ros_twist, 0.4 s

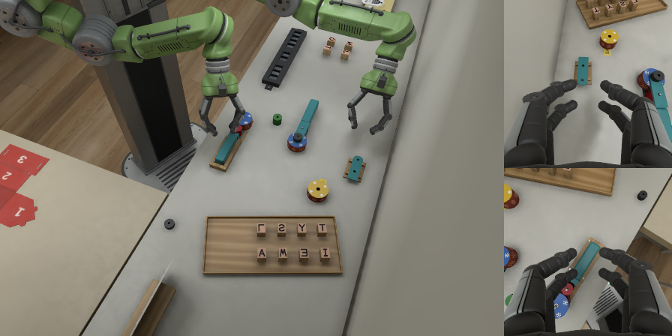R 430 -43 106, 39 -30 -87, -52 -85 6, 32, tips 18 -24 147, 18 25 147, -18 25 147, -18 -25 147. L 678 250 92, 28 -59 -76, -90 -43 1, 35, tips 18 25 147, 18 -25 146, -18 -25 147, -18 25 146. Base. Camera 961 -431 874, -41 38 -83, 68 73 0

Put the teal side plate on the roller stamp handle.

right_twist: {linear: {x: 0.070, y: -0.213, z: -0.007}, angular: {x: 0.18, y: 0.41, z: 0.22}}
right_gripper: {position: 0.003}
right_thumb: {thumb_x: 0.000, thumb_y: 0.044, thumb_z: -0.012}
right_index: {index_x: 0.000, index_y: -0.057, index_z: -0.018}
right_middle: {middle_x: 0.000, middle_y: -0.060, middle_z: -0.018}
right_ring: {ring_x: 0.000, ring_y: 0.060, ring_z: -0.018}
left_twist: {linear: {x: 0.107, y: -0.167, z: -0.037}, angular: {x: 0.00, y: 0.00, z: 0.00}}
left_gripper: {position: 0.035}
left_thumb: {thumb_x: 0.000, thumb_y: 0.000, thumb_z: 0.000}
left_index: {index_x: 0.000, index_y: 0.000, index_z: 0.000}
left_middle: {middle_x: 0.000, middle_y: 0.000, middle_z: 0.000}
left_ring: {ring_x: 0.000, ring_y: 0.000, ring_z: 0.000}
cmd_vel: {linear: {x: 0.000, y: 0.000}, angular: {z: 0.000}}
